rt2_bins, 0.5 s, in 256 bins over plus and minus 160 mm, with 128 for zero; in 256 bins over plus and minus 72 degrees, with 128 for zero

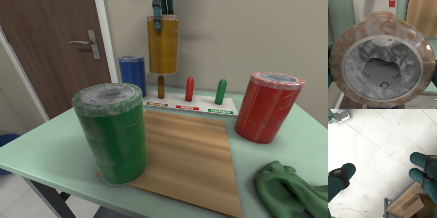R 396 -332 258, 0 0 -100, 93 -38 0, 70, tips 0 -44 146, 12 43 146, -12 43 147. L 529 437 283, -1 -1 -100, -87 -50 1, 98, tips 0 59 146, 12 -56 147, -12 -56 147. Base. Head 46 30. Camera 172 65 265, 60 62 -50, 72 -70 0

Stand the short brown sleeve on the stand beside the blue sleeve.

0 128 128 128 128 128 128 114 128 128 128 128 128 128 128 128 128 140 153 128 128 128 134 87 128 128 128 128 128 128 128 128 128 128 128 128 128 128
